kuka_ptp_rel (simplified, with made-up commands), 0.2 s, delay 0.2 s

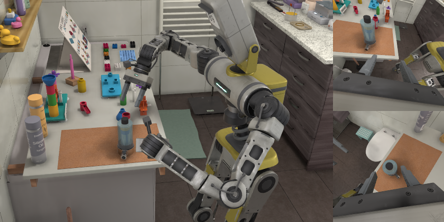R joints 82 83 -71 136 -96 66 23, 392 -234 234, 49 30 -82, 54 -84 1, 67. L joints 45 26 -40 100 -81 88 -55, 384 5 172, -31 -76 -58, -93 38 0, 64. Torso joints 461. Base. Camera 809 1097 1015, -34 -79 -51, -92 39 2

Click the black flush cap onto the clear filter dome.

R: PTP_REL {A1 1.05, A2 0.43, A3 1.34, A4 -0.19, A5 2.06, A6 1.48, A7 -0.50}
R: GRIP(69.8)
